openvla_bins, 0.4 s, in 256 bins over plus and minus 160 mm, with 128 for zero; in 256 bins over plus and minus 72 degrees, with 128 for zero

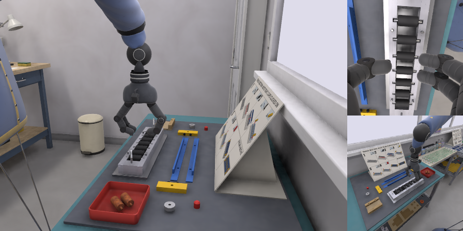R -110 60 925, -1 95 30, -99 -6 14, 40, tips 0 -33 158, 15 30 160, -15 31 160. Base. Camera 442, 1 -95 -30

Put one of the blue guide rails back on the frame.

128 127 128 128 128 128 68 128 128 128 128 128 128 128 128 128 128 128 128
